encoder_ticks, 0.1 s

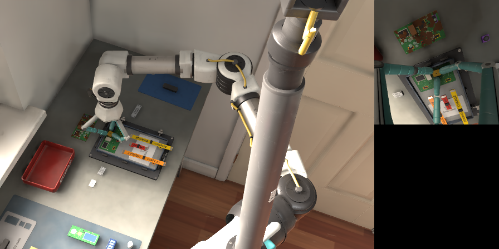R joints 105 25 -101 77 -84 82 -20, 642 -48 777, 1 0 -100, -33 -94 0, 17, tips 0 -15 167, 13 7 167, -13 8 167. Torso joints 208. Camera -29 344 2037, 37 -42 -83, -62 -77 11
3246,2338,897,2919,1089,2977,1815,17,0,-15,167,13,7,167,-13,8,167,208

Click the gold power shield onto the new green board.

3247,2338,897,2919,1089,2977,1815,22,0,-16,167,16,8,167,-15,10,167,208
